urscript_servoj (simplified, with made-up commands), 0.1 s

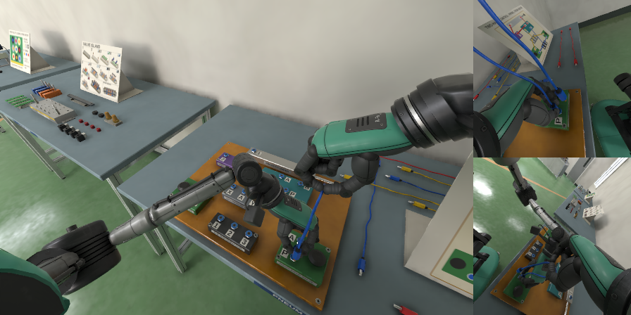R joints 81 51 -59 126 100 -71 -7, 352 -30 1087, 0 5 -100, 15 99 5, 0, tips 18 39 107, 19 52 108, 6 45 63, -10 43 56, -22 42 51. L joints 35 29 -46 112 71 -77 -18, 352 -26 885, -24 -11 -96, -20 98 -6, 5, tips 15 -36 124, 24 -54 125, 6 -57 125, -10 -43 56, -22 -42 51. Torso joints 274. Base. Head 18 36. Camera 124 26 1336, 71 24 -66, 30 -95 -3
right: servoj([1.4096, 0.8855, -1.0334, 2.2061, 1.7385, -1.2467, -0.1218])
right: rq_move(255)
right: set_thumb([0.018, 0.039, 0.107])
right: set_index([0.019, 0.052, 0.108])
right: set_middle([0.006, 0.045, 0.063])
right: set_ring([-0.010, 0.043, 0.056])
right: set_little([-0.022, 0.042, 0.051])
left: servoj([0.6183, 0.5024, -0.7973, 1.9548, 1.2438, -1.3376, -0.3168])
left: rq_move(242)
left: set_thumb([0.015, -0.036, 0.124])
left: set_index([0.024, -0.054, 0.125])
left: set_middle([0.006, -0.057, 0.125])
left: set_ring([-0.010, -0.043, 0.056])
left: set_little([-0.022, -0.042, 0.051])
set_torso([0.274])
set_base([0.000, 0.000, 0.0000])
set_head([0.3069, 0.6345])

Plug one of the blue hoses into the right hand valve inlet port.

right: servoj([1.4097, 0.8846, -1.0334, 2.2041, 1.7385, -1.2474, -0.1231])
right: set_thumb([0.019, 0.047, 0.102])
right: set_index([0.020, 0.046, 0.104])
right: set_middle([0.006, 0.044, 0.063])
right: set_ring([-0.010, 0.042, 0.056])
right: set_little([-0.021, 0.041, 0.051])
left: servoj([0.6174, 0.5017, -0.7995, 1.9504, 1.2422, -1.3369, -0.3192])
left: rq_move(255)
left: set_thumb([0.016, -0.051, 0.119])
left: set_index([0.022, -0.047, 0.122])
left: set_middle([0.006, -0.049, 0.121])
left: set_little([-0.021, -0.042, 0.051])
set_base([0.000, 0.000, 0.0001])
